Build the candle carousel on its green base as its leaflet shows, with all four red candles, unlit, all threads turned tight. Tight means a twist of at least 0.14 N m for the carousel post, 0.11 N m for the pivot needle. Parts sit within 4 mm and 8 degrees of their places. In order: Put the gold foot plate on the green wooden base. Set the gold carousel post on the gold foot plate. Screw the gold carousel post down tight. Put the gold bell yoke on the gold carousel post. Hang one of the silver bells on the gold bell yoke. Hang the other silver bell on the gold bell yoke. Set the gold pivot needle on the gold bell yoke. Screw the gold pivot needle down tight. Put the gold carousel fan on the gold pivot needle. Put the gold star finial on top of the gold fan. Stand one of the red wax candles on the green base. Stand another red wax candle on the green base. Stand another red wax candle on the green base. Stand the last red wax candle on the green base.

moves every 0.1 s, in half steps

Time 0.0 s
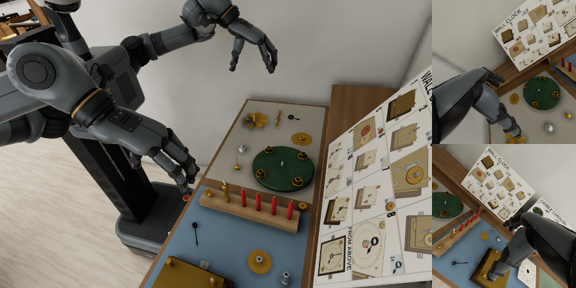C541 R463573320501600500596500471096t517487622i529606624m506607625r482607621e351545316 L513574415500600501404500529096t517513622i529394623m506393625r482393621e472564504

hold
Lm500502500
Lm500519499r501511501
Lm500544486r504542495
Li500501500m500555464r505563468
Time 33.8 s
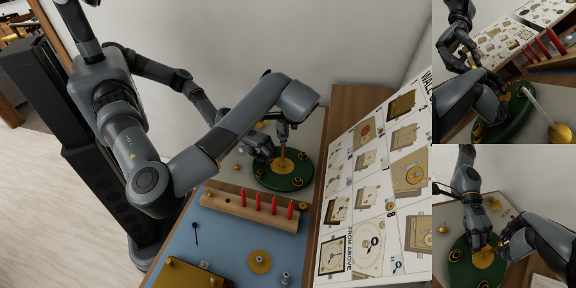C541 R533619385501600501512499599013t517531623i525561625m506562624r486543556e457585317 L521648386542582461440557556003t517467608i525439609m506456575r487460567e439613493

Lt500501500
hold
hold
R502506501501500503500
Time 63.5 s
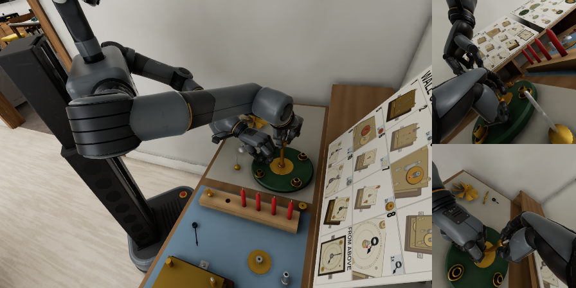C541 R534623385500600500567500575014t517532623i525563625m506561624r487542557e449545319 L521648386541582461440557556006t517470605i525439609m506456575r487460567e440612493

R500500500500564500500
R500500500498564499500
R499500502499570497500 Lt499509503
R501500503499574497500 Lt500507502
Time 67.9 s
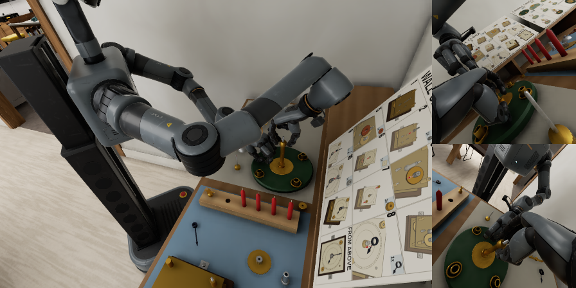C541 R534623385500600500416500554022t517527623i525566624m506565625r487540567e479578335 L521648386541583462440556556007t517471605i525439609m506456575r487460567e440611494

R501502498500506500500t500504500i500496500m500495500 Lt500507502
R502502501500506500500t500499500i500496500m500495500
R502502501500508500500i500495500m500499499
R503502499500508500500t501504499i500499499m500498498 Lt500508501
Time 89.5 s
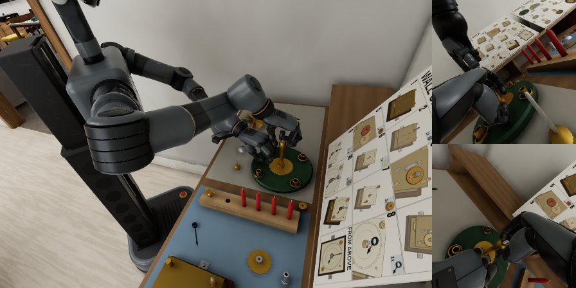C541 R533623385500600499600500500024t516526624i525568625m506565624r487542557e452550318 L521648386541583462440556556008t516472605i525439609m506456575r487460567e440611494

R503500499502420501500t501500500m500502500r500498506 Lt499506502
R504500497504428502500r500499506e484476505 Lt500505502
R505502496502432501500r500500505 Lt500506501
R506500497503436499500
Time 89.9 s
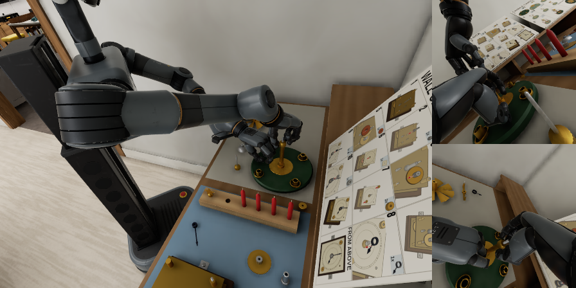C541 R533623385500600499584500555025t517526624i525568625m506567624r487540564e447542320 L521648386541583462440556556008t517472606i525439609m506456575r487460567e440611493

R503500499502438501500r500500502
R502500501500434500500
R502502501499428502500 Lt499506502
R502502501499422502500
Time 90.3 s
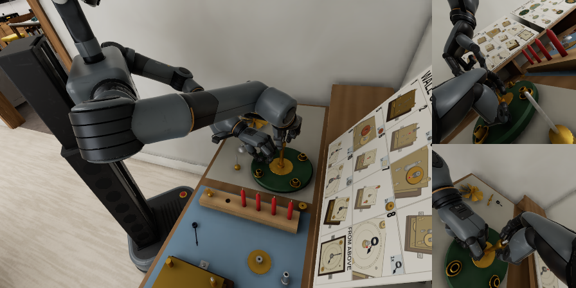C541 R533623385500600500548500588025t517526624i525568625m506567624r487540566e451549318 L521648386541583462440556556008t517472605i525439609m506456575r487460567e440611493

R502502501501412503500 Lt500505502
R502502501499400502500 Lt500505501
R502502501499392502500
R503504499499392502500
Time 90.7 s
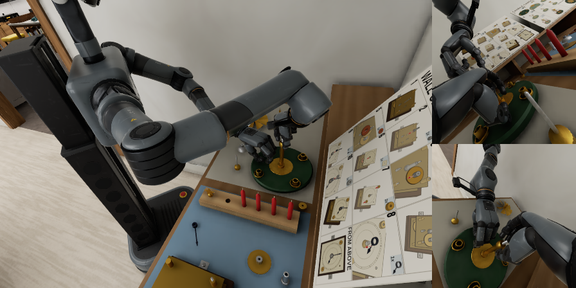C541 R533623385501600500477500597025t517526624i525568625m506567624r487540566e465566322 L521648386541583462439556556008t517472606i525439609m506456575r487460567e440611494

R503506499499392502500 Lt500507501
R502504501497392501500 Lt500505501
R502504501496420503500e551524557 Lt499508503
R503502499496464503500 Lt499507503
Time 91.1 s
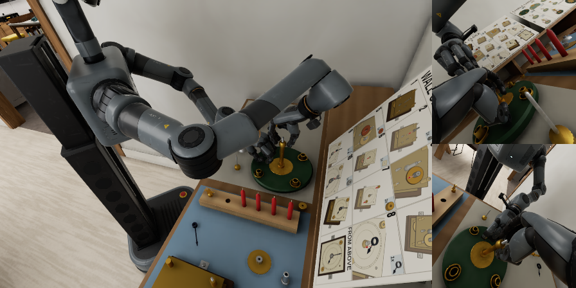C541 R534623386500600502418499557025t517526624i525568625m506567624r487540566e479577334 L521648386541583462439556556008t517472606i525439609m506456575r487460567e440611493

hold
Lt500505500
R501502498498500499500 Lt500505500
hold
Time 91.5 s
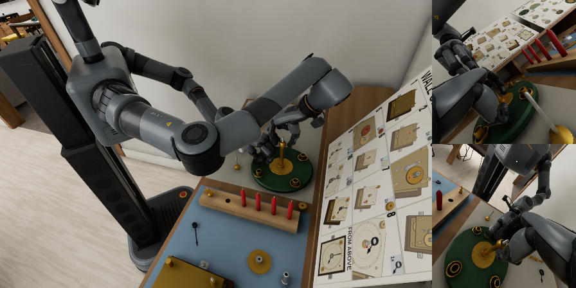C541 R534623385500600500416500554025t517526624i525568625m506567624r487540566e479577335 L521648386541583462439556556008t517472606i525439609m506456575r487460567e440611493

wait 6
Lt499508503
hold
hold
Lt500505500
Rt500504500i500496500m500497500
R502500501500502500500t500505500i499494500m500495500
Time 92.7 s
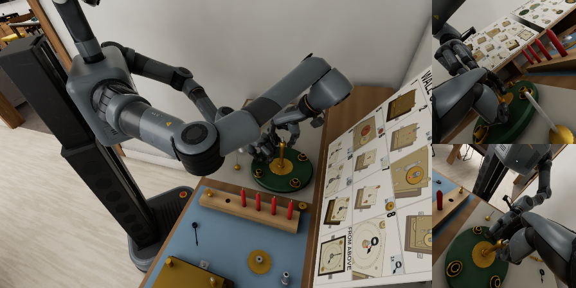C541 R534623385500600500416500554022t517528624i525566625m506566625r487540566e479577335 L521648386541583462440556556008t517472606i525439609m506456575r487460567e440611493

R502500501500506500500t500505500i499494500m500495500 Lt499506501
R500502500500508500500t500505500m500495500
R503502499500506500500t500500499i500499499m500495500
R503502499500506500500m500495500
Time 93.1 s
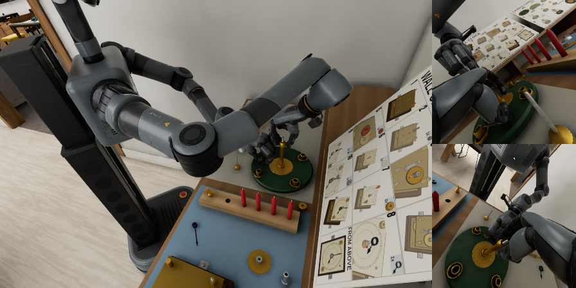C541 R533623385500600500419500558017t516529624i525564625m506561625r487540566e479577334 L521648386541583462440556556008t516472606i525439609m506456575r487460567e440611493

R502502501500506500500t501505499i500495499m500499499
Rt501510498i499492498m500498498r500500498
Rt501513497i499492498m500497497r500500497
Rt501510498m500497499
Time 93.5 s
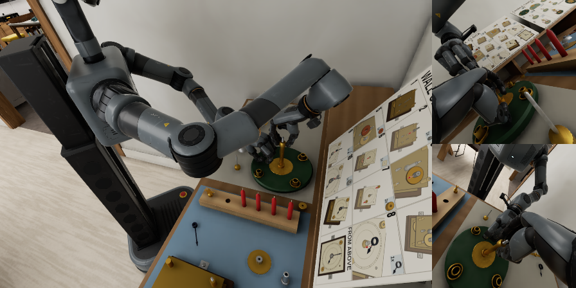C541 R533623385501600500420501560014t516531623i525562625m506560624r487540564e478577334 L521648386541583462439556556008t516472606i525439609m506456575r487460567e440611493

Rm500497499r500500497
R502502501500512500500t502512497i499492498m500496498r500500497
R503502499500550500500t502516495i499490497m500494497
R501500498500586500500t502517495r500500497 Lt500506501
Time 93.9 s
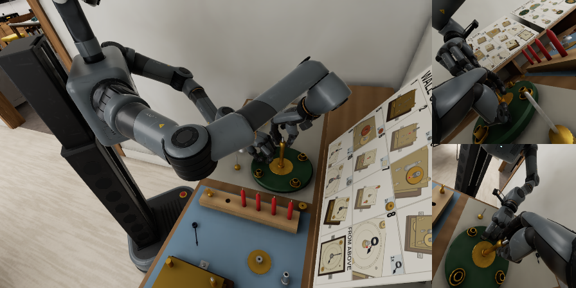C541 R534623385500600499438501578013t516531623i525562625m506560624r487540561e476575331 L521648386541583462439556556008t516472606i525439609m506456575r487460567e440611493

R501500498502604501500t503518495i499489497m500494498
R501500498502608501500t504520494i499488496m500493497r500501497
R500500500500608500500t504521493i499487496m500492497
R500500500501604498500m500491496
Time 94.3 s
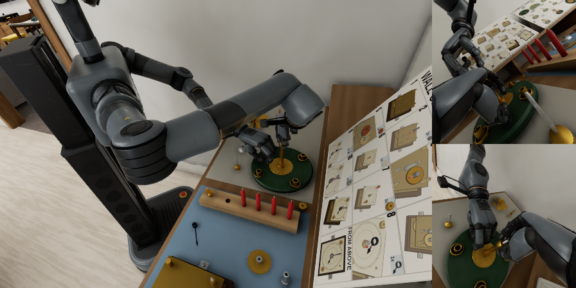C541 R533623385500600499513501599013t515532623i525562625m506560624r487541558e460561319 L521648386541583462439556556008t517472605i525439609m506456575r487460567e440611493

R502500501501592498500r500501499
R503502499500580500500
R501502498500574500500
R501500498499566497500e471460507
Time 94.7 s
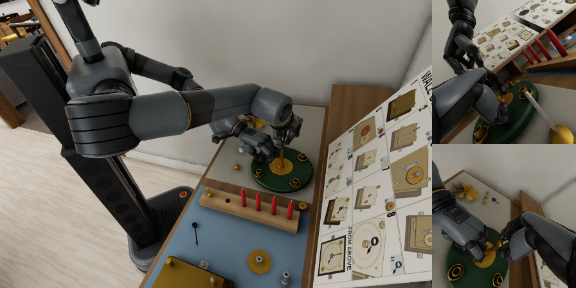C541 R533623385500600500567501574013t515532623i525562625m506560624r487542557e450546319 L521647386541582462440557556008t517472605i525439609m506456575r487460567e440611493

R502500501499562497500
R502500501500562500500
R502502501500566500500t506521493r500501500
R502502501500570500500
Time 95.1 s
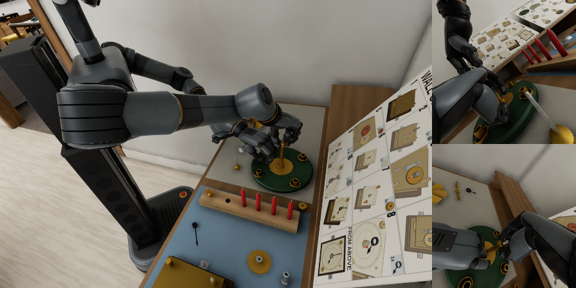C541 R533623385499600499594501535012t513532623i525561625m506560624r486543557e447542320 L521648386541583462439556556008t517472605i525439609m506456575r487460567e440611494

R502500501501576498500
R502500501501584498500t509521493
R503500499500592500500
R500500500500570500500
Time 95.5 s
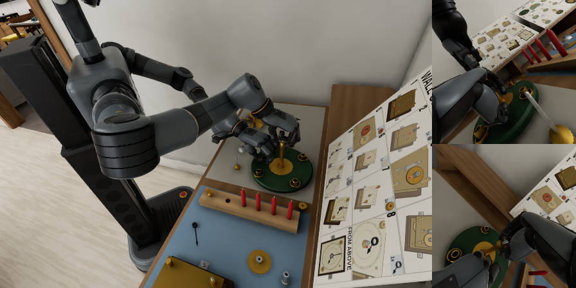C541 R533623385500600501596500474011t511532623i525561625m506559623r486543557e455556318 L521648386541583462439556556008t516473605i525439609m506456575r487460567e440611494

R501500503498530499500t512521493i499487495m500493497
hold
hold
R502500505t512521493i499485495m500497499
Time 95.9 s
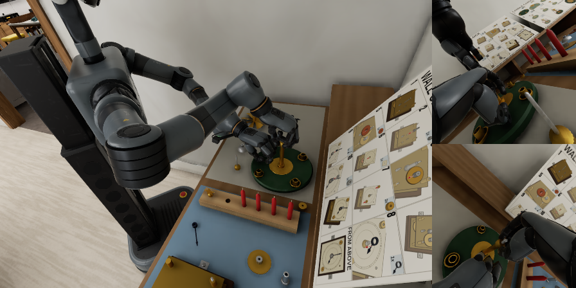C541 R533623384501600500594499467010t513533623i525563625m506555622r486543557e458562318 L521647386541583462440556556009t516473605i525439609m506456575r487460567e440611494

hold
L503512504
R502500505501498503500t507513496i499490497m500499499
R502500505501494503500t501502500i500498500m500499500
R502500505502494501500t500499500i500501500m500501500
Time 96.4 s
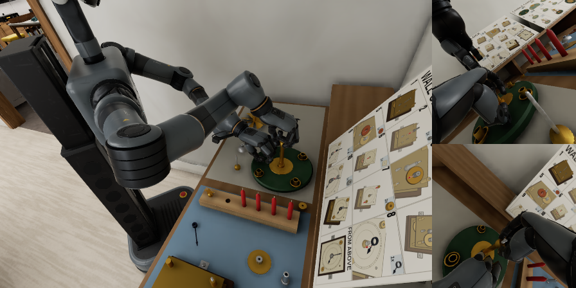C541 R533623385500600499595500469011t513532623i525564626m506556622r486543557e457561318 L521648386541583462440556556009t516473605i525439609m506456575r487460567e440611494

Rt500498500m500502500 Lt501506502
R503502504502482501500t501498500i500501500m500502500
R502502501501444503500t501498500i500502500m500503500 L502512501
R500502500499416502500t502495500i500504499m500508501r500499503 Lt501507502
